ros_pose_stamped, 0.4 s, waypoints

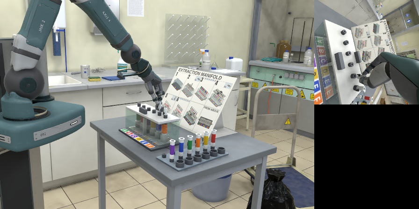R 314 436 175, 37 -2 -93, 5 100 0, 2, tips 15 33 124, 16 56 126, 7 44 65. Base. Camera 827 -632 464, -43 87 -25, 89 45 3
pose: {position: {x: 0.3138, y: 0.4358, z: 0.1748}, orientation: {x: 0.027, y: 0.981, z: -0.005, w: 0.191}}
gripper: {position: 0.0016}
thumb: {thumb_x: 0.0153, thumb_y: 0.0333, thumb_z: 0.1244}
index: {index_x: 0.0160, index_y: 0.0557, index_z: 0.1258}
middle: {middle_x: 0.0068, middle_y: 0.0441, middle_z: 0.0646}
base: {forward: 0.0000, left: 0.0000, turn_left: 0.000}

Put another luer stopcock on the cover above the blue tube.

pose: {position: {x: 0.3129, y: 0.4381, z: 0.1726}, orientation: {x: 0.023, y: 0.981, z: 0.001, w: 0.192}}
gripper: {position: 0.0000}
thumb: {thumb_x: 0.0163, thumb_y: 0.0374, thumb_z: 0.1232}
index: {index_x: 0.0165, index_y: 0.0513, index_z: 0.1245}
middle: {middle_x: 0.0067, middle_y: 0.0439, middle_z: 0.0659}
base: {forward: -0.0001, left: 0.0000, turn_left: 0.000}
